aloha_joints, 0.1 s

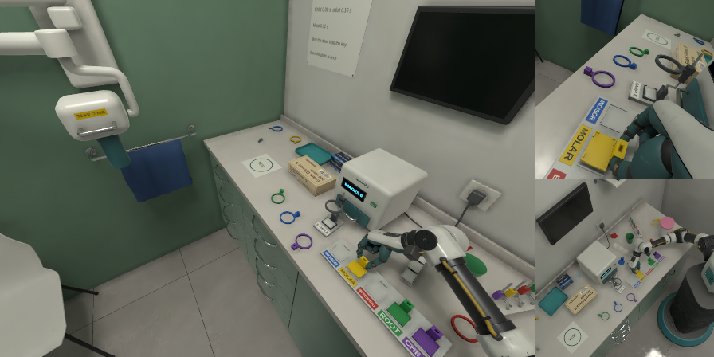R joints 2 45 105 73 -71 -14, 419 -319 51, -15 28 -95, 87 49 1, 9, tips 16 31 125, 16 65 126, 6 45 62, -10 43 56, -22 42 51. Torso joints 456. Base. Camera 76 -8 669, 77 -2 -64, -3 -100 0
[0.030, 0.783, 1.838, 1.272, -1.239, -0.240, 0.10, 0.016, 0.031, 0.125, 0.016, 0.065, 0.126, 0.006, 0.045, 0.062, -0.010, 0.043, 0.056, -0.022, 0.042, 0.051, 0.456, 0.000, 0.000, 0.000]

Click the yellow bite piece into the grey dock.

[0.031, 0.777, 1.831, 1.268, -1.240, -0.247, 0.00, 0.017, 0.043, 0.121, 0.017, 0.053, 0.122, 0.006, 0.045, 0.062, -0.010, 0.044, 0.055, -0.021, 0.041, 0.051, 0.456, 0.000, 0.000, 0.000]
